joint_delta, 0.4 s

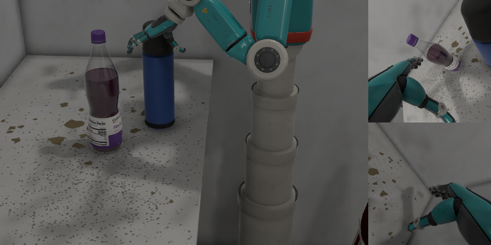R joints 70 47 -53 111 52 -92 51, 390 -142 355, 0 0 -100, 100 0 0, 63, tips 10 -8 81, 14 69 82, 3 70 83, -8 70 80, -19 69 68. L joints -2 26 -1 143 18 -98 22, 273 168 247, 0 -1 -100, -100 0 0, 63, tips 10 24 70, 14 -88 70, 3 -88 71, -8 -88 68, -21 -83 54. Torso joints 468. Camera 119 1361 740, 7 -87 -48, -100 -8 -1

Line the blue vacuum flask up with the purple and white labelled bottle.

L417447570478570625509500t500500500i500500499m500501500r500500500l500499500
